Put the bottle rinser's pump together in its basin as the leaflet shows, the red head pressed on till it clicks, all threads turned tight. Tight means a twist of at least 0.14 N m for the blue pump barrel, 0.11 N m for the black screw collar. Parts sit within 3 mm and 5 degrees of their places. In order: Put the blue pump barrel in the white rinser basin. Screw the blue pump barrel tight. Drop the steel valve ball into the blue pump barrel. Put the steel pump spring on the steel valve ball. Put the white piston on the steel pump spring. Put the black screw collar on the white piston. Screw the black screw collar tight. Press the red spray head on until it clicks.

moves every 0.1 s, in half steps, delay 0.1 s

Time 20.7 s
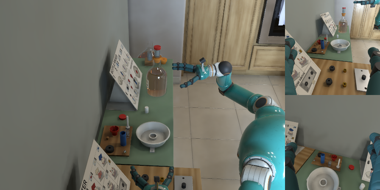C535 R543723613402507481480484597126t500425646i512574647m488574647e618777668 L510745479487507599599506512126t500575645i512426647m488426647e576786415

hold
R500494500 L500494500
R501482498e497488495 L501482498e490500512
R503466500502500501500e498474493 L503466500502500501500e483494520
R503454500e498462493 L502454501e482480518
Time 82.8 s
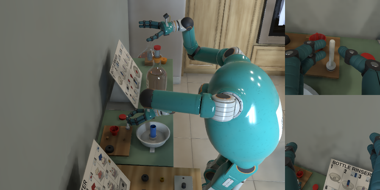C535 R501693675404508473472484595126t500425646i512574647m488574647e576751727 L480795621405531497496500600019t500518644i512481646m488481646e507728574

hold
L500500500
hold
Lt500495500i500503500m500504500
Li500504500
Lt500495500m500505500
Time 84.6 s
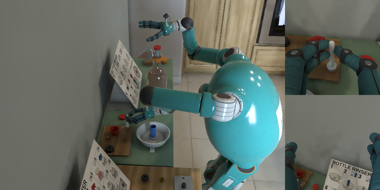C535 R501693675404508472472484595126t500425646i512574647m488574647e576751727 L479793621405531497496500600005t500510645i512487646m488489646e507724575

L510422482e515396507
L517428465e513408490
L517434462e517418486
L517446465e517432486
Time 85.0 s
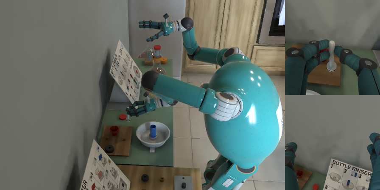C535 R501693675404508472472484595126t500425646i512574647m488574647e576751727 L481777617405531497497500600005t500510645i512488647m488489646e510704575

L512464476e510458488
L507480485
L502490494
hold
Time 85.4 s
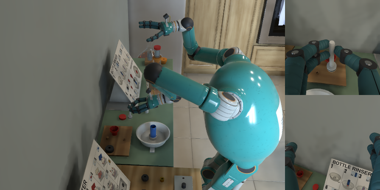C535 R501693675404508472472484595126t500425646i512574647m488574647e576751727 L484769611405531497497500600005t500510645i512488647m488489646e512693572

hold
hold
L500500500 B499500499
B491496495
B478490487
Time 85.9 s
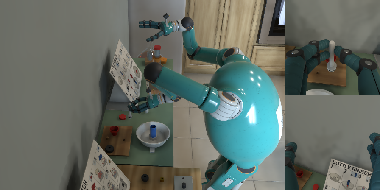C535 R501693675404508473472484595126t500425646i512574647m488574647e576751727 L484768611405531497497500600005t500510645i512488647m488489646e512693572

Li500505498m500505499 B465484479
B458481475
B460482476
B471487482
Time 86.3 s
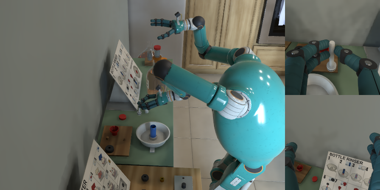C535 R520693683403507478477484596126t500425646i512574647m488574647e598751730 L500768620405531502502500600005t500510645i512488647m488489647e525693579

B487494491
hold
hold
hold
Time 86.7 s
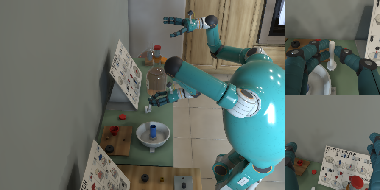C535 R532693687402507481480484597126t500425646i512574647m488574647e611751732 L509768625405531505506500600005t500511645i512488646m488489647e533693584

hold
hold
hold
hold
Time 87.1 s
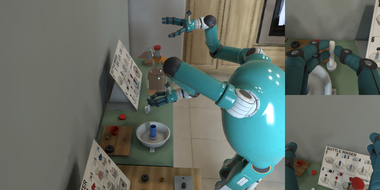C535 R532693687402507481480484597126t500425646i512574647m488574647e610751732 L509768625405531505506500600005t500511645i512488646m488489647e533693583

hold
hold
L503500490
L505500475500498497500
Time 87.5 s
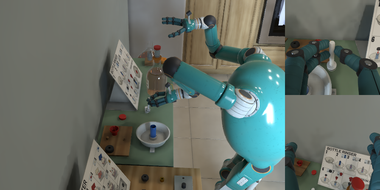C535 R531693687402508481480484597126t500425646i512574647m488574647e611751732 L509768625405531505506500600005t500511645i512488646m488489647e533693583

L509500455500496494500
L515500439501494490500
L517500431500492487500
L517502431500490487500
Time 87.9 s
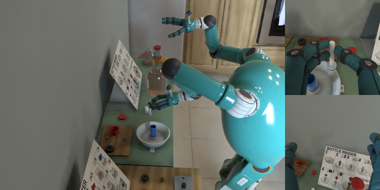C535 R531693687402508481480484597126t500425646i512574647m488574647e611751732 L511768615406535503503500600005t500511645i512488646m488489647e531692577

L513516445499492489500
L508530462499494492500
L503530481e493516502
L500522494498498499500
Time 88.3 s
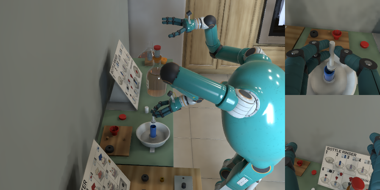C535 R531693687402508481480484597126t500425646i512574647m488574647e611751732 L514771603410543498498500600005t500511645i512488646m488489647e529692568

hold
hold
hold
L500502503500500503500
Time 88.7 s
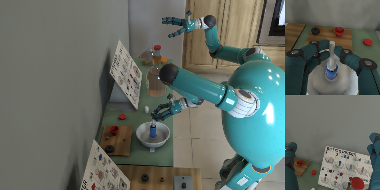C535 R531693687402508481480484597126t500425646i512574647m488574647e611751732 L514774602410543497497501600005t500511645i512488646m488489647e529694570

L502504507497500510500
L503506505495500512500
L502510504
L500510500499500502500
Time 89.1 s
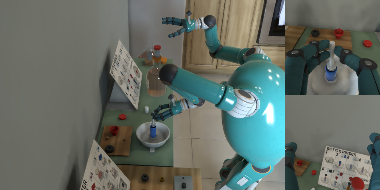C535 R531693687402508481480484597126t500425646i512574647m488574647e611751732 L514775603408538496497502600005t500511645i512488646m488489647e529697574

L500510500
L500510500
L500510500
L500510500e502500513
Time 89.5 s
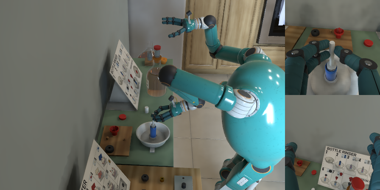C535 R531693687402508481480484597126t500425646i512574647m488574647e611751732 L514777603407537496497503600005t500511645i512488646m488489647e528699576

L500512500e504500517
L500510500e502502513
L500512500e501506508
L500512500e502504513
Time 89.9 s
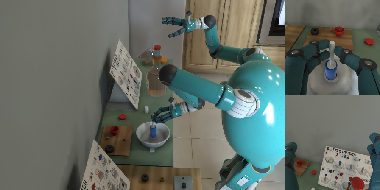C535 R531693687402508481480484597126t500425646i512574647m488574647e611751732 L514779603407537496497503600005t500511645i512488646m488489647e529700579

L500510500e504502514
L500512500e502506510
L500510500
L500512500
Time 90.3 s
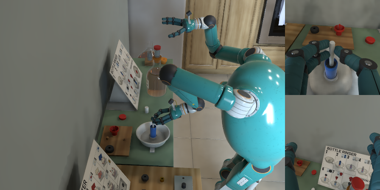C535 R531693687402508481480484597126t500425646i512574647m488574647e611751732 L514782603407537496497503600005t500511645i512488646m488489647e529701581

L500510500
hold
hold
Lt500498500i500503499m500503499
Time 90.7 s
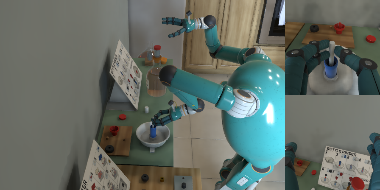C535 R531693687402508481480484597126t500425646i512574647m488574647e611751732 L514784603407537496496503600005t500511645i512488646m488489647e529703582

Lt500499500i500501500m500501500
Lt500501500i500499500m500499500
L503498500t500502499i500497500m500497500
L513490500t500504500i500496500m500496500
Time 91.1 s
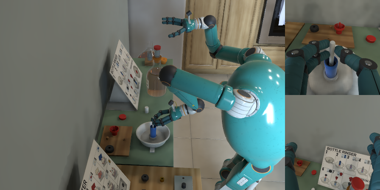C535 R531693687402508481480484597126t500425646i512574647m488574647e611751732 L514784603407538496497503600007t500512646i512488647m488488647e529703582

L524480502503500497500t500508500i500493500m500493500e509478511
L521458503509496484500t500515500i500485500m500486500e514440478
L505440504516490472500t500521500i500478500m500479500
L461446503524486463500i500484500
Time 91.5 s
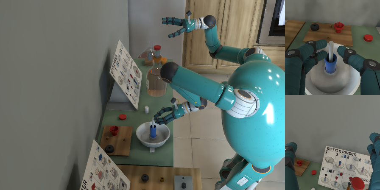C535 R531693687402508481480484597126t500425646i512574647m488574647e611751732 L518779604409542496496500600022t500520646i512480647m488481647e530696580

L421464501529480457500
L405478495535474453500m500496499
L404488489539468454500e513498380
L409496483540460456500e510510417
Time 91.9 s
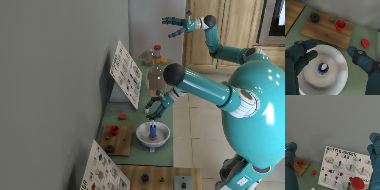C535 R531693687402508481480484597126t500425646i512574647m488574647e611751732 L504771604428569495477483596055t500536646i512465647m488464647e533684549

L415504480539452457500
L420512477537446460500
L424514475533440465500
L431520470529434467500
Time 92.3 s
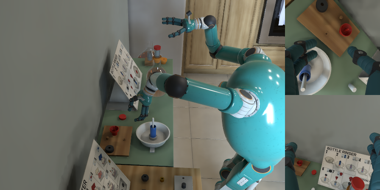C535 R531693687402508481480484597126t500425646i512574647m488574647e611751732 L486772600456590498438471573055t500536646i512464647m488464647e533688536

L434524467524430468500
L437528462521428473500
L443532459515426476500
L448536456513424479500
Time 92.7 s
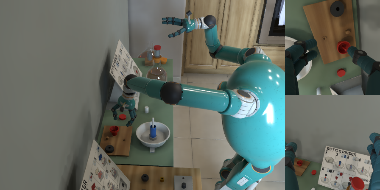C535 R531693687402508481480484597126t500425646i512574647m488574647e611751732 L471777592480598499405481526055t500536646i512464647m488464647e529697538

L451542453510426482500
L452550448507428485500
L455556451503432490500
L467564464501444493500
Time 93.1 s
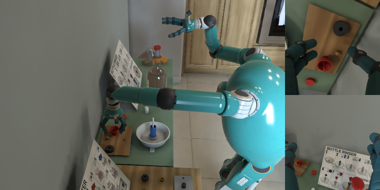C535 R531693687402508481480484597126t500425646i512574647m488574647e611751732 L461787582496600500405496468055t500536646i512464647m488464647e524708544

L478570479501458496500
L489556491500476500500
L495538496499490502500
L498518499
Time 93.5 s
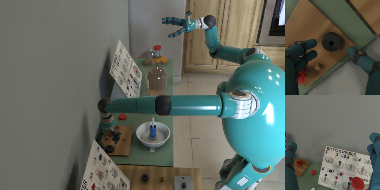C535 R531693687402508481480484597126t500425646i512574647m488574647e611751732 L456801577501600500421501439055t500536646i512464647m488464647e522720550

hold
hold
hold
L502504501
L502510504
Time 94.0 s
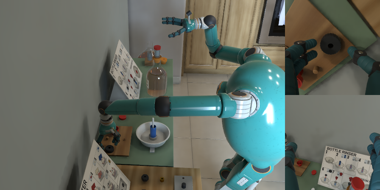C535 R531693687402508481480484597126t500425646i512574647m488574647e611751732 L456803577500600500421500438055t500536646i512464647m488464647e522722550

L502520501
L500526500
L502526501
L500518503
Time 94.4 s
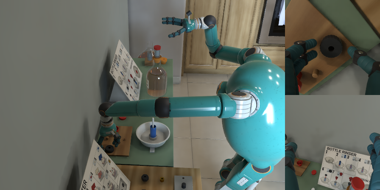C535 R531693687402508481480484597126t500425646i512574647m488574647e611751732 L456807577500600500421500438055t500536646i512464647m488464647e522724551

L500508500
hold
hold
L498500499
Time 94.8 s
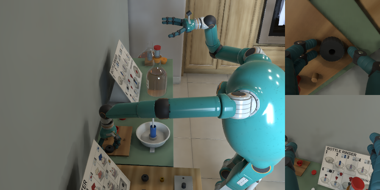C535 R531693687402508481480484597126t500425646i512574647m488574647e611751732 L456809577500600500421500438055t500536646i512464647m488464647e522726551

hold
hold
Lt500495500i500504500m500504500
Li500505500m500505500
Lt500494500i500505500m500505500
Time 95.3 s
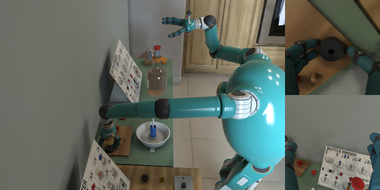C535 R531693687402508481480484597126t500425646i512574647m488574647e611751732 L456809577500600500421500438052t500535646i512466647m488466647e522726552

Lt500494500i500505500m500505500
Lt500494500i500505500m500505500
Lt500494500i500505500m500505500
Lt500499500i500505500m500501500
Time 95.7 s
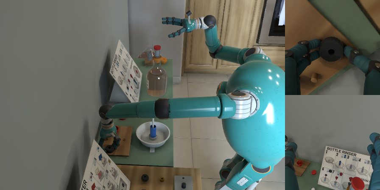C535 R531693687402508481480484597126t500425646i512574647m488574647e611751732 L456809577500600500421500438040t500528646i512471647m488471647e522726552

Lt500494498i500504499m500504499
Lt500488496i500508498m500508498
Lt500483494i500511497m500511497
L500498500t500485495
L500484500i500512497m500512498
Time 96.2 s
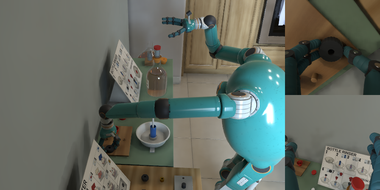C535 R531693687402508481480484597126t500425646i512574647m488574647e611751732 L456809577500600500421500438037t500526645i512472647m488472646e522726552

L503464503500498500500m500512497e501466493
L515436516500488500500e505438485
L534416534500478500500
L557420551500470500500
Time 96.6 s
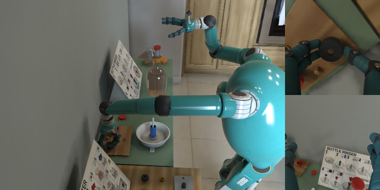C535 R531693687402508481480484597126t500425646i512574647m488574647e610751732 L457802579500600500424500435037t500526645i512472647m488472647e522719550

L575438564501466498500
L583446563501462498500
L589448555501460498500
L596450548501460498500
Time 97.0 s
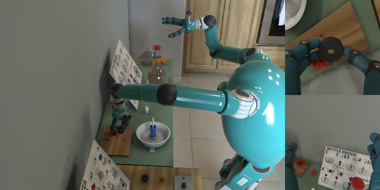C535 R531693687402508481480484597126t500425646i512574647m488574647e611751732 L472786591499600500442500418037t500526645i512472647m488472646e526701545

L600452540500460497500
L605452534500464497500e528438492
L607456526501470498500
L601468518501478498500
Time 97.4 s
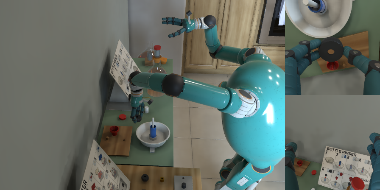C535 R531693687402508481480484597126t500425646i512574647m488574647e611751732 L494775600500600500468500405037t500526645i512472647m488472646e532687542

L586486510500486497500
L551508504
L517522501
L502520501
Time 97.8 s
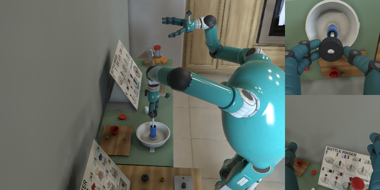C535 R531693687402508481480484597126t500425646i512574647m488574647e610751732 L512771603500600500479500402037t500526645i512472647m488472646e536680539

hold
hold
hold
hold
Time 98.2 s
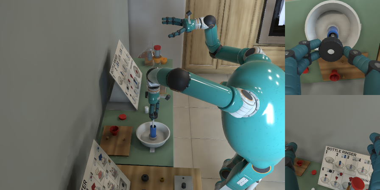C535 R531693687402508481480484597126t500425646i512574647m488574647e610751732 L512774603500600500479500402037t500526645i512472647m488472646e535681540

L500504497
L500508494
L498510496
L498510499
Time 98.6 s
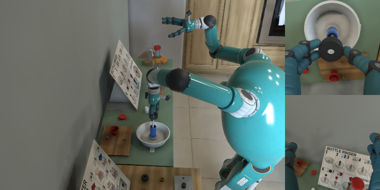C535 R531693687402508481480484597126t500425646i512574647m488574647e610751732 L512775602500600500479500402037t500526645i512472647m488472646e535682540

L500512500
L502512501
L500510500
L500510500
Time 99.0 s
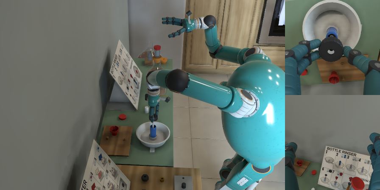C535 R531693687402508481480484597126t500425646i512574647m488574647e610751732 L512777602500600500479500402037t500526645i512472647m488472646e535683540

L500512500
L500512500
L500510500
L500510500
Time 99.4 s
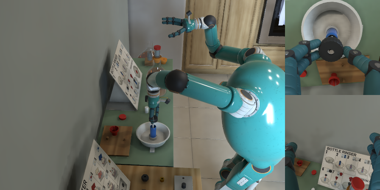C535 R531693687402508481480484597126t500425646i512574647m488574647e610751732 L512780602500600500479500402037t500526645i512472647m488472646e534684541

L500512500
L500512500
L500510500
L500510500
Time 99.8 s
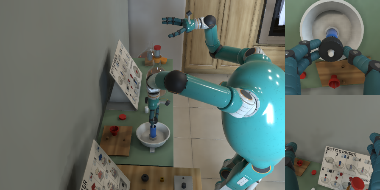C535 R531693687402508481480484597126t500425646i512574647m488574647e610751732 L512782602500600500479500402037t500526645i512472647m488472646e533685541

L500512500
L500512500
L500512500
L500512500
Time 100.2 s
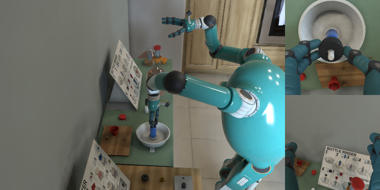C535 R531693687402508481480484597126t500425646i512574647m488574647e610751732 L512785602501600500479500402037t500526645i512472647m488472646e532686542

L498510499
L500510500
L500512500
L500512500
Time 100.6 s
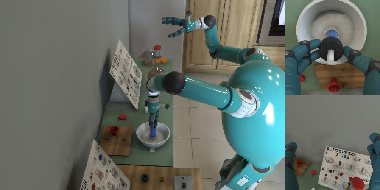C535 R531693687402508481480484597126t500425646i512574647m488574647e610751732 L512787602500600500479500402037t500526645i512472647m488472646e532687543

L500510500
L500510500
L500512500
L500512500
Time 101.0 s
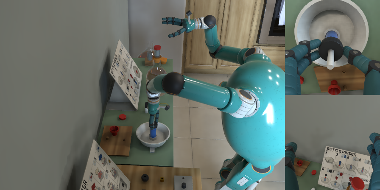C535 R531693687402508481480484597126t500425646i512574647m488574647e610751732 L512790602501600500479500402037t500526645i512472647m488472646e531688543

L500510500
L500500500
hold
hold
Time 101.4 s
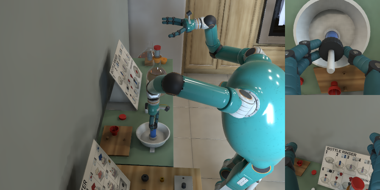C535 R531693687402508481480484597126t500425646i512574647m488574647e611751732 L512791602500600500479500402037t500526645i512473646m488472646e531689544

hold
hold
hold
L500502500499544502500
L500502500499588502500
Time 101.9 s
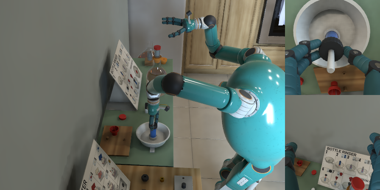C535 R531693687402508481480484597126t500425646i512574647m488574647e610751732 L512791602500600500474500403037t500526645i512473646m488473646e531689544

L499504502500602500500
L499504502500602500500
L500502503500602500500e497510495
L502502501498604499500
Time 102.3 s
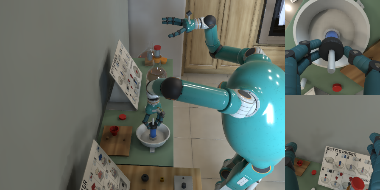C535 R531693687402508481480484597126t500425646i512574647m488574647e610751732 L512791602500600501414500448037t500527645i512473646m488473646e530692541

L502504501497604500500
L502504501500604500500
L502502501500604500500e498508496
L503502503500604500500
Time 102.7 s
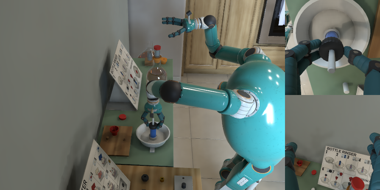C535 R531693687402508481480484597126t500425646i512574647m488574647e610751732 L512791603500600500403500525037t500527645i512473646m488473646e529695540

L503504503500604500500
L504504501500602500500
L504502501500602500500e498508496
L503502500500604500500
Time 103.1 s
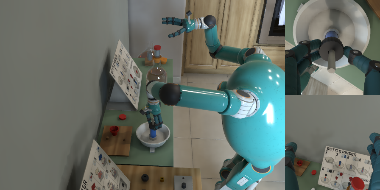C535 R531693687402508481480484597126t500425646i512574647m488574647e611751732 L512791603500600500449500586037t500527645i512473646m488473646e528698538

L504504498500604500500
L504504498500604500500
L504504498498604499500e498506499
L504502498498604499500
